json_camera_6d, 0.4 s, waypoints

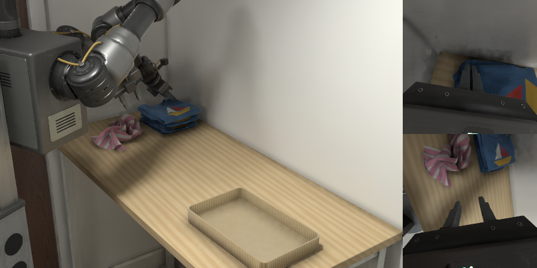R -227 -108 1884, 19 62 76, 76 -58 29, 40. L -118 -144 2280, 50 49 72, 57 44 -70, 3. Base. Camera 867, 0 -91 -41
{"right": {"position": [-0.227, -0.108, 1.884], "rotation": [-0.619, -0.522, 0.587, 0.762, -0.581, 0.286], "gripper": 0.040}, "left": {"position": [-0.118, -0.144, 2.280], "rotation": [0.655, -0.754, 0.055, 0.567, 0.442, -0.695], "gripper": 0.003}, "base": [0.000, 0.000, 0.000]}

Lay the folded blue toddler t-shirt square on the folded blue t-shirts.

{"right": {"position": [-0.227, -0.108, 1.884], "rotation": [-0.619, -0.522, 0.587, 0.762, -0.581, 0.286], "gripper": 0.040}, "left": {"position": [-0.119, -0.150, 2.280], "rotation": [0.654, -0.755, 0.054, 0.567, 0.442, -0.695], "gripper": 0.005}, "base": [0.000, 0.000, 0.000]}
